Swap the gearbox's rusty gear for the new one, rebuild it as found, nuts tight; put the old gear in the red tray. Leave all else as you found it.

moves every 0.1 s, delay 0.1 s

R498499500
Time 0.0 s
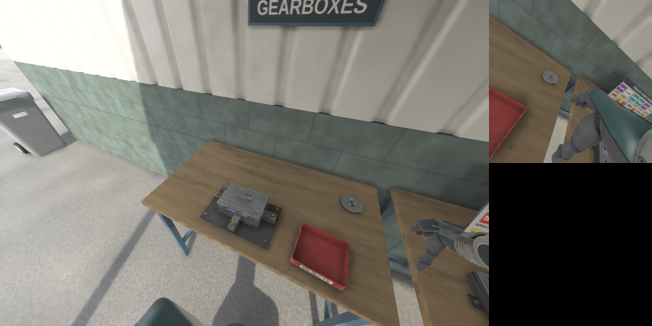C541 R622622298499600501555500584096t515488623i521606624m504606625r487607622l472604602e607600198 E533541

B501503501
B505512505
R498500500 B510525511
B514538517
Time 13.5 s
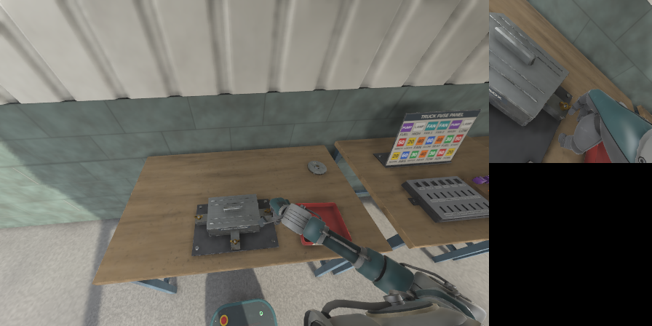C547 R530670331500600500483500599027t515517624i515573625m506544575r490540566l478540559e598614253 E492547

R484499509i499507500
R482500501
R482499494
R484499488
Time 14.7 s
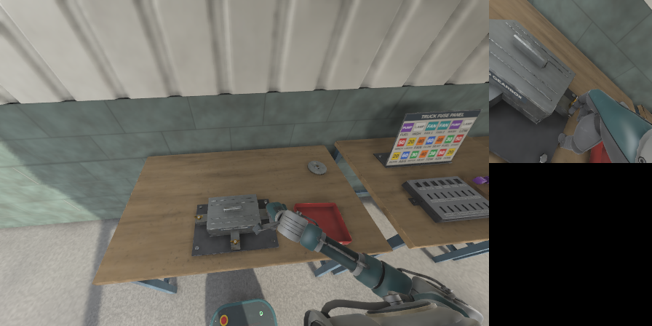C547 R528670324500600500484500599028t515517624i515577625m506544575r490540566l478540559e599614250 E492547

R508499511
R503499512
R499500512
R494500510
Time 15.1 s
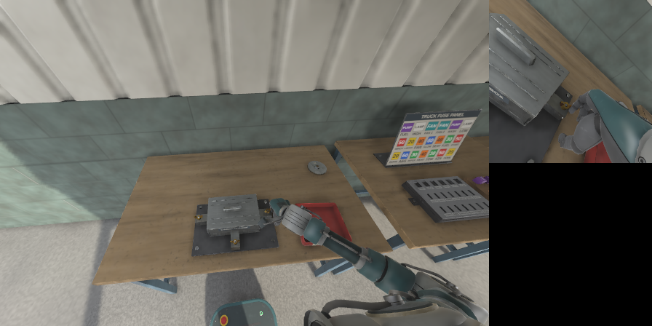C547 R530670329500600500483500599028t515517624i515577625m506544575r490540566l478540559e599614252 E492547

R492499508
R490499505
R489500503
R488500500
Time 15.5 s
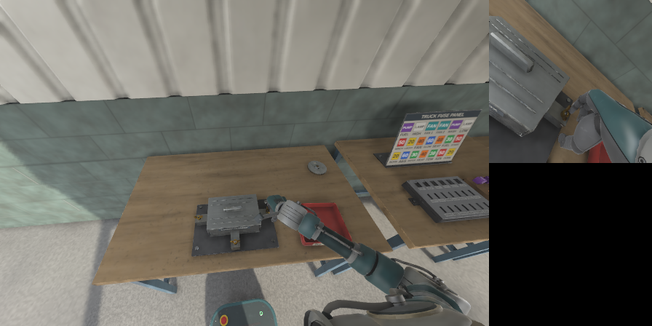C547 R527670332500600500483500599028t515517624i515577625m506544575r490540566l478540559e596616255 E492547

R489499497
R490499494
R491500493
R494500494
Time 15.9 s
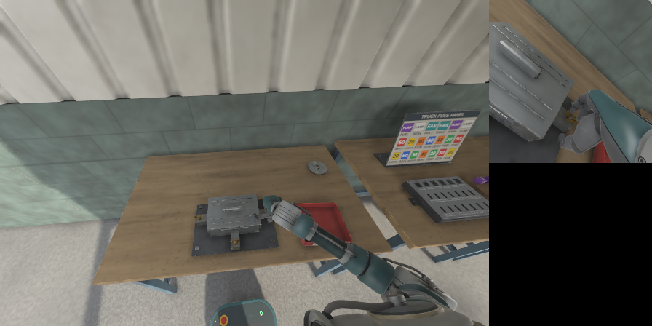C547 R523670331500600500483500599028t515517624i515577625m506544575r490540566l478540559e593619255 E492547

hold
hold
hold
R499501504t500504500i500496500
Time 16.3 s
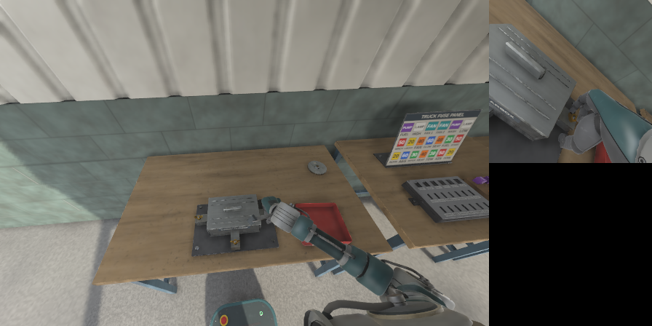C547 R522670330500600500483500599028t515517624i515577625m506544575r490540566l478540559e593619255 E492547

R500503509e499499508
R504505512t500504500i500496500e502496507
R509505511t500504500i500496500
R508503506i500496500
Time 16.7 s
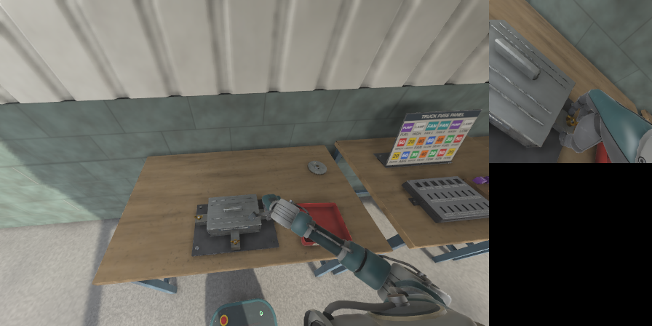C547 R524672335500600500483500599022t515521624i515573625m506544574r490540566l478540559e593618257 E492547

Rt500504500i500496500
Rt500504500i500496500
Ri500496500
Rt500504500i500496500
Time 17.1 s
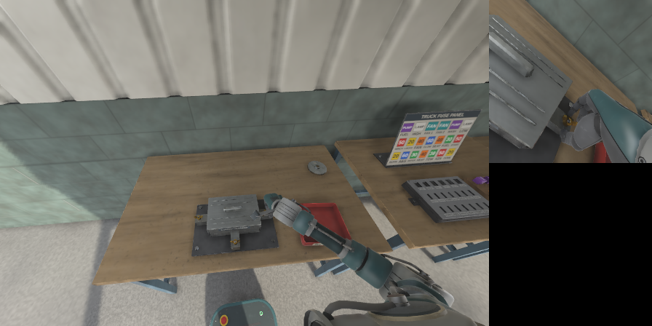C547 R525672335500600500483500599015t516525624i515568625m506544574r490540566l478540559e593618257 E492547

Rt500504500i500496500
Ri500496500
Rt499504500i500496500
Rt499504500i500496500
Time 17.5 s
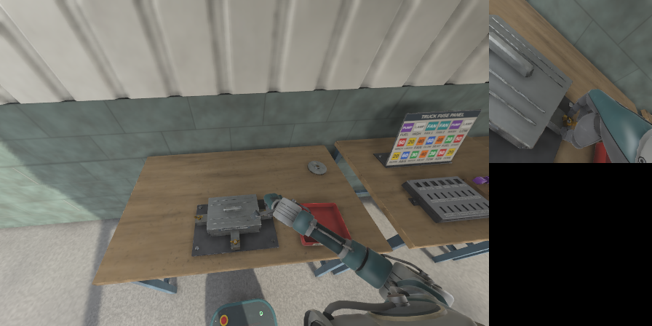C547 R525672335500600500483500599009t516530624i516564625m506544574r490540566l478540559e593618257 E492547

Rt499504500i499501500
Rt500504500
R499500499t500504500
Rt500502500
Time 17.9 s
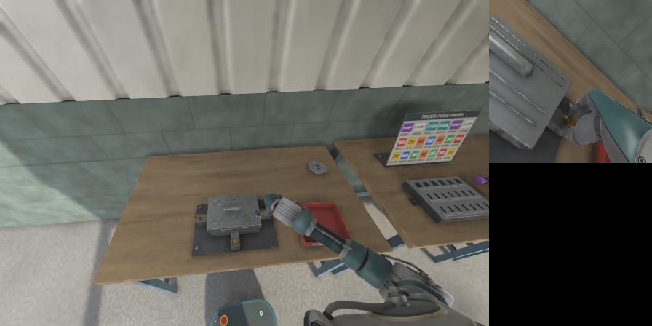C547 R525672335500600500483500599006t515534625i515565626m506544575r490540566l478540559e593618257 E492547

Rt501504499i501494499m500500499
R499497499t501508497i502488497m500500497r500500497l501500498
R499493499t501512496i502485496
R499485499i502487496m500500497r500500497l501500497
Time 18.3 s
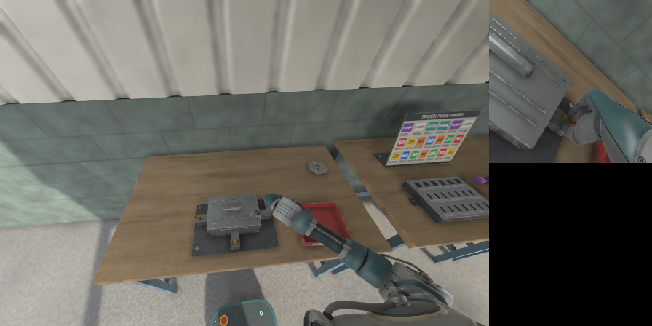C547 R525671335500600500483500599004t515535624i515563625m506544572r490540564l479540558e593618257 E492547

R501480499t501513496i502487496m500500497r500500497
R510483501t501509497i501491498m500500497r500500497l500500498
R520492502t501506498i501495499m500500497r500500497l500500498
R529511503m500500497r500500497l500500498
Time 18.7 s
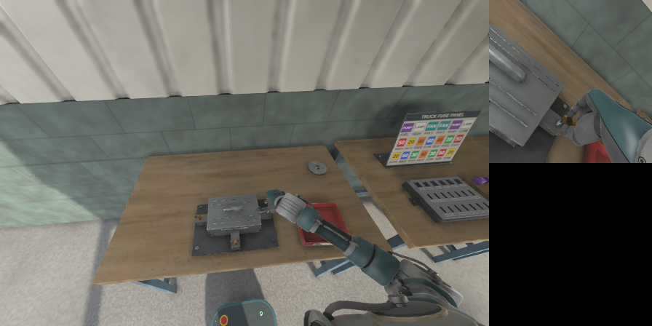C547 R530665336500600500483500599004t515535624i515563626m506544569r490540561l479540555e598614258 E492547

R532528503i501494498m500500497r500501498l500501498
R522538501m500500497
R510538500
R502527499t501507498i501493498r500501499
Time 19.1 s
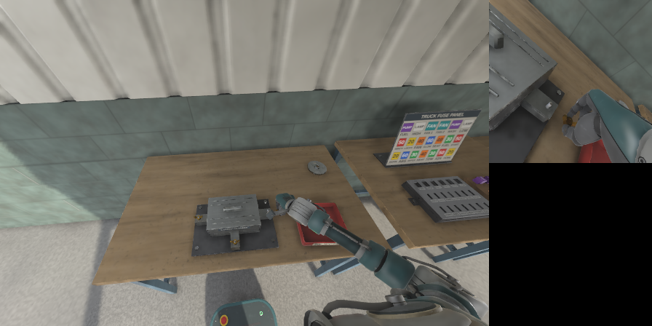C547 R539680337500600500483500599004t515534624i516563625m506544565r490541559l479541553e599613254 E492547

R500513499t501509498i501491498m500500499l500501499
R499507498t501507498i501493498m500501498r500501498l500501498
R499506498t500506499i500494499m500500499r499501499l500500499
R499503499m500500501
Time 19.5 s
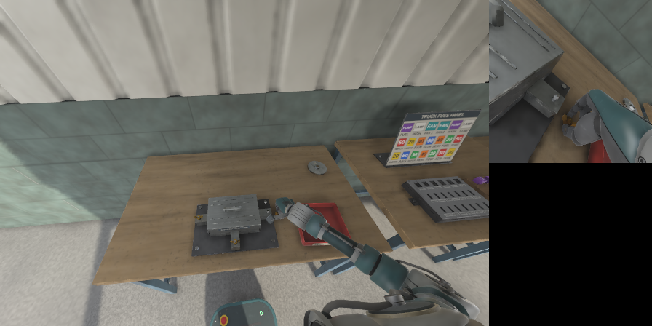C547 R539684338500600500483500599004t515534624i515563625m506545564r490542557l478541552e598615253 E492547

Rt500508498i501493498m500500501
Rt501509497i501492497
Rt501510497i502491497m500501499r500501499
Rt501508498i501492498m500500499
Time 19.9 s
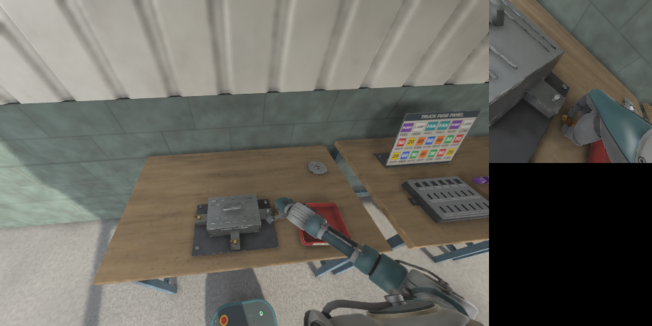C547 R539684338500600500484500599004t515534624i515563625m506545564r490542557l478541552e598615253 E492547

R500503499t500503500i500497500r500500499
Rt500499500i500501500m500499501r500499500
Rt500498500i500502500
Rt500498500i500502500m500500501
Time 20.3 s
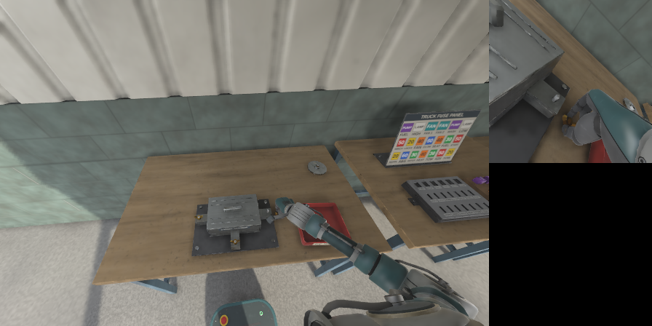C547 R539684338500600500483500599005t515534624i515564625m506544565r490542557l478541552e598615253 E492547

Rt500497500i500503500
R500502498t500491500i500506500m500500501r500500502l500500501
R499494498t500484500i500514500m500499505r500498503
R498483498t500479500i500518500m500500504r500499506l501498505
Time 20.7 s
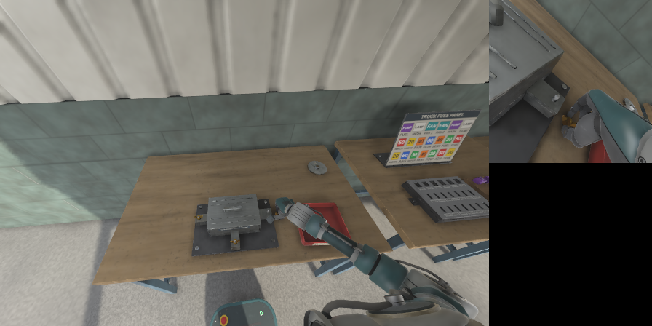C547 R539683337500600500483500599016t515526624i515570625m506544566r490541559l478541553e598614253 E492547

R494468496500502500500t500488500i500510500m500500506r500499504e509490504
R488459492500504500500t500497500i499500500m500500505l500500503e508491504
R479459486500507500500t500502500r500500502l500500503
R470464480500510500500t500503500m500500502r500500502l500500502
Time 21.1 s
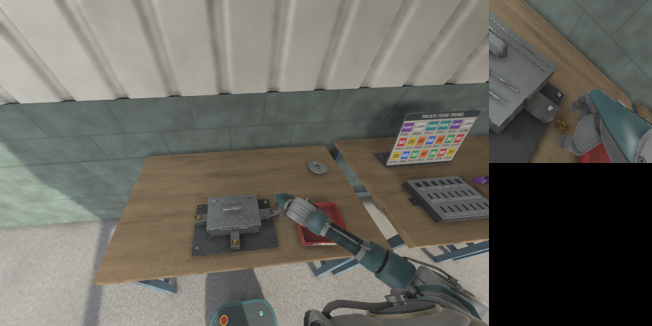C547 R535668334500600500489500599030t515516624i515578625m506543573r490540563l478540557e600612254 E492547

R462472475500512500500m500500501r500500502l501499502
R459478473500513499500r500500502
R457484472500514499500
R456489472500515500500e454530501
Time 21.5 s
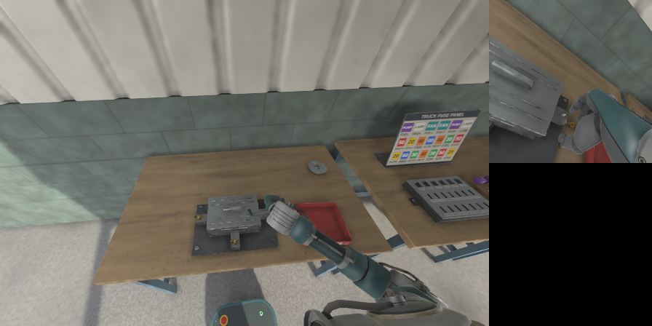C547 R518658323500600500508500600028t515517624i514577625m506543574r490540566l479539559e586625254 E492547

R456494471500515500500e450528500
R456497470500514500500e447525497
R455501470500514500500e446522494
R455505471500515500500e446517492
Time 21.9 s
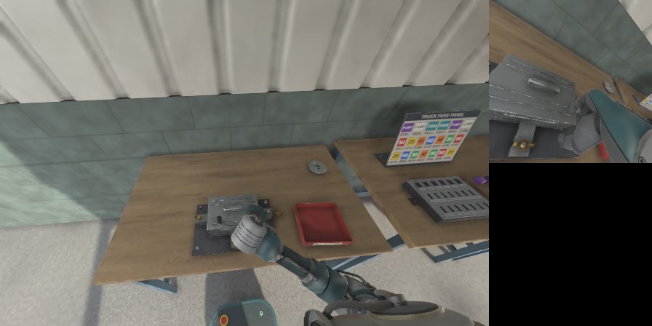C547 R500656311499600501530500595028t515517624i514577625m506543574r490540566l479539559e564636253 E492547

R457511472499515499500e449513489
R461516473499513499500e456509486
R471520480500509500500
R483521488500505500500
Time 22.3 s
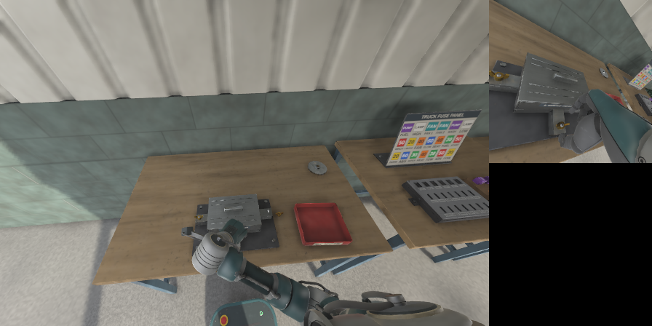C547 R484662301500600500547500588028t515517624i514577625m506543574r490540566l479539559e546640247 E492547

R493513495500502500500
R498505498
hold
R500500499
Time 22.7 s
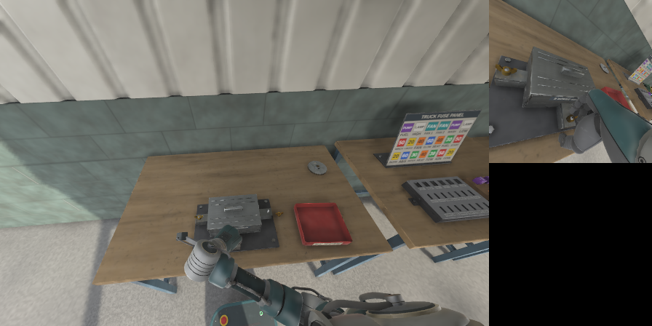C547 R482666300500600500549500587028t515517624i514577625m506543574r490540566l479539559e544640246 E492547

hold
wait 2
R500503499
R500507500
R501511499
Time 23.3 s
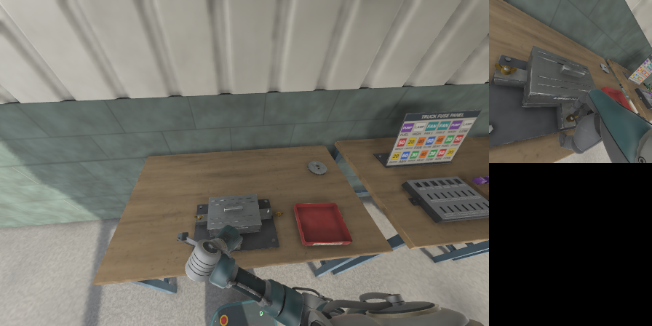C547 R483667300500600500549500587028t515517624i514577625m506543574r490540566l479539559e545640245 E492547

R500512498
R497509495
R494503492
R495500490
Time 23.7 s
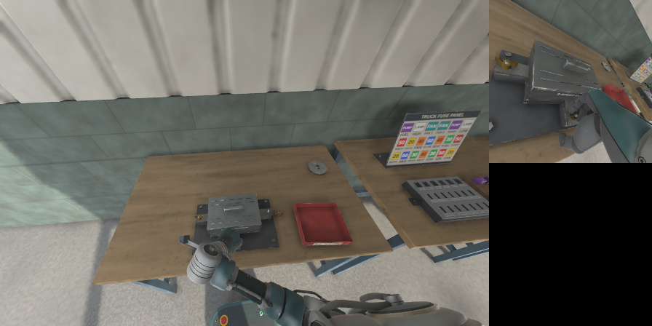C547 R482671298500600500549500587028t515517624i514578625m506543574r490540566l479539559e545640244 E492547

R497500489i501499500
R499500488i501496500
R501500488i501495500
R506499488i500494500
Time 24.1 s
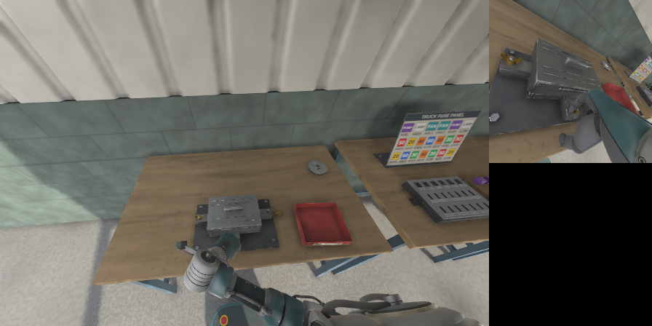C547 R482671294500600500549500587029t515517624i516579626m506543574r490540566l479539559e545640241 E492547

R510499488i500494499e513499495
R514500493
R516500499i499498499
R515500505
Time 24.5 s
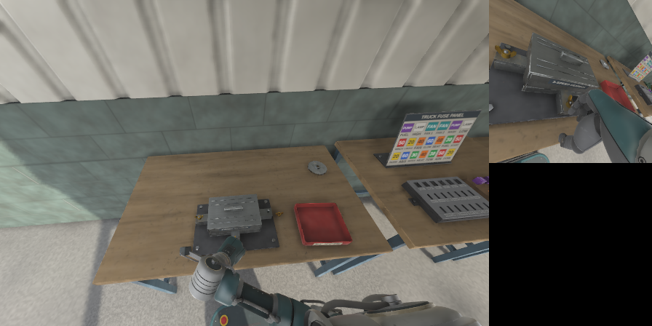C547 R487671292500600500549500587025t515517624i516572625m506543574r490540566l479539559e551640240 E492547

R512500510i498502501
R507500514i498504501
R501500517i499506501
R494500516i499507501
